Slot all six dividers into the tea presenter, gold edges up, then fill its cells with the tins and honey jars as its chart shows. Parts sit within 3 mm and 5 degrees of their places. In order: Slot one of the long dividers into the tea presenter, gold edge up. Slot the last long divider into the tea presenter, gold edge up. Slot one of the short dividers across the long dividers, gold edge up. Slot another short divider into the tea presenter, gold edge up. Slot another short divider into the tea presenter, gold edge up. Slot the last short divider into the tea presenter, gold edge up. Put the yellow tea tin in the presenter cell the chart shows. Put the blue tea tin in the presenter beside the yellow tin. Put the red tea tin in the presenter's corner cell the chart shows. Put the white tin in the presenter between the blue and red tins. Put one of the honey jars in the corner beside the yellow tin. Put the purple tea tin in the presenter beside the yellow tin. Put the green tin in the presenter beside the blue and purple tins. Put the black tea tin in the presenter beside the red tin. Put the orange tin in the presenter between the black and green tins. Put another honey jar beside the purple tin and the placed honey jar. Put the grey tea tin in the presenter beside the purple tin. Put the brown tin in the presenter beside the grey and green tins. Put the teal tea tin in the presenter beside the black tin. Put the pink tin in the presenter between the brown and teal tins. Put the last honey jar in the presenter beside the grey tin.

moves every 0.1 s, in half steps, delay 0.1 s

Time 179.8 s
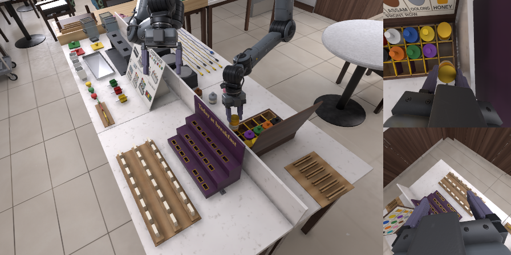C547 R473605408494576436400500510094e441612500 L544695436506596474403500477042e601628516

L525516444
L514522464
L504516484
hold
hold
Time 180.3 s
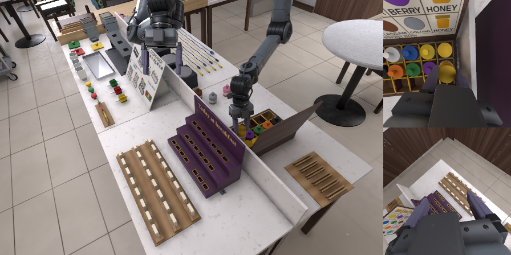C547 R473605408494576436400500510094e441612500 L548699427506596473403500477042e597627513

hold
L500506500
L500516500
L498526501
L498536501
L500540500
